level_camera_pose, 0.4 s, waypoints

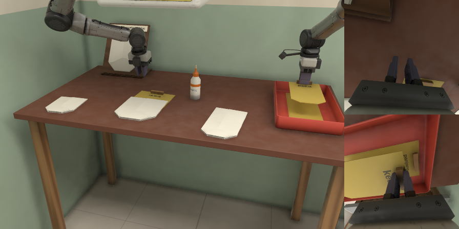R 545 428 1220, 0 100 0, 28 0 96, 13. L -145 450 1410, 6 98 20, 95 1 -31, 20. Base. Camera 516, 0 43 90, 100 0 0
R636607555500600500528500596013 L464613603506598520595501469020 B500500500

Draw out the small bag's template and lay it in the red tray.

R636607555500600500528500596000 L464613603507598520595500470020
